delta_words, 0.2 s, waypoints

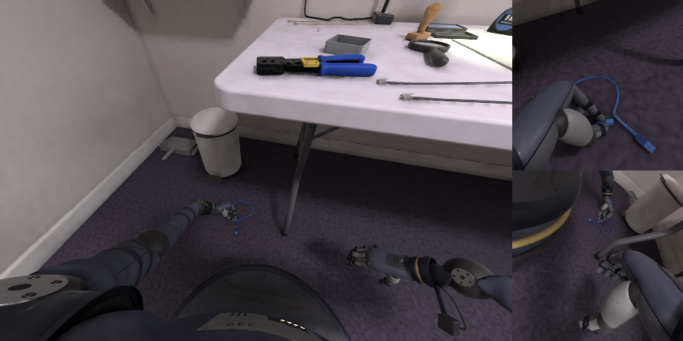R 343 607 112, 0 100 0, -83 0 56, 75, tips 15 2 124, 21 92 125, 4 92 125, -12 93 122, -28 94 108. L -118 847 411, 42 87 -27, -53 0 -85, 0, tips 16 -36 124, 16 -52 126, 6 -44 64, -9 -40 57, -21 -40 52. Base. Head 9 49. Camera 864, 0 75 66, 100 0 0

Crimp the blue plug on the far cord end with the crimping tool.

R right 0 close 1t500499500i500500500m500500500r500500500l500500500 L left 2 up 7 away 1 tipaway 0t501493498i501506497m500499498r499499499l500500500 E500500
